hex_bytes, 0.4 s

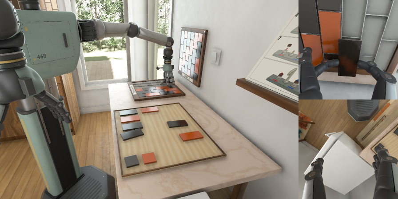R -267 230 316, 0 100 0, 51 0 86, 126, tips 0 -75 145, 23 74 147, 0 74 147, -23 74 147. L 143 470 1310, 0 100 -3, -24 3 97, 42, tips 0 31 130, 23 -92 138, 0 -29 131, -23 -99 133. Base. Camera 520, 0 44 90, 100 0 0

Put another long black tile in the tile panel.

8008008008008008000008008008008008008008008008008008008007F1823916800800800C88800800800800800800800800800800800800800800800
